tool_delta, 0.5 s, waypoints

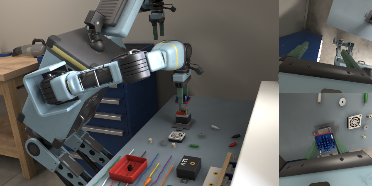R 150 475 1249, -1 100 0, -43 0 -90, 55. L 84 257 1657, 0 100 0, -33 0 -94, 110. Base. Camera 599, -3 33 94, 100 9 0

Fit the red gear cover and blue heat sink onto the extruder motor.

R500501512500500500494 L500500500 B500500500
